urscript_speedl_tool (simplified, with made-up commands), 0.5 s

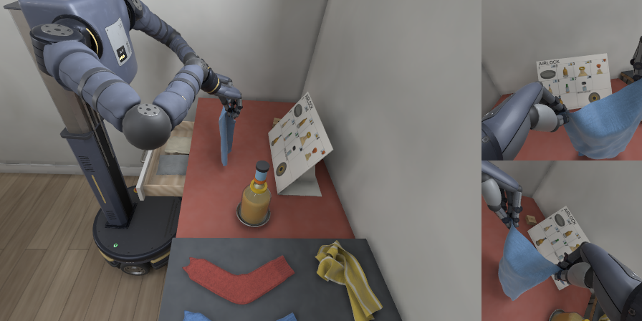R 4 508 789, 16 99 -1, 84 -13 52, 0, tips 16 45 125, 22 55 127, 4 50 126, -13 47 122, -28 49 109. L -9 557 960, 32 80 -51, -95 25 -20, 0, tips 14 -40 125, 21 -51 126, 4 -48 125, -13 -47 122, -28 -49 110. Base. Camera 1572, 6 69 72, 100 -8 0

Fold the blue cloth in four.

right: speedl(in_tool([0.004, -0.014, 0.022, -0.03, 0.02, 0.43]), a=5)
right: rq_move(255)
right: set_thumb([0.000, 0.000, 0.000])
right: set_index([0.000, 0.000, 0.000])
right: set_middle([0.000, 0.000, 0.000])
right: set_ring([0.000, 0.000, 0.000])
right: set_little([0.000, 0.000, 0.000])
left: speedl(in_tool([0.003, 0.002, -0.020, 0.12, -0.12, 0.23]), a=5)
left: rq_move(255)
left: set_thumb([0.000, 0.000, 0.000])
left: set_index([0.000, 0.000, 0.000])
left: set_middle([0.000, 0.000, 0.000])
left: set_ring([0.000, 0.000, 0.000])
left: set_little([0.000, 0.000, 0.000])
set_base([0.000, 0.000, 0.000])
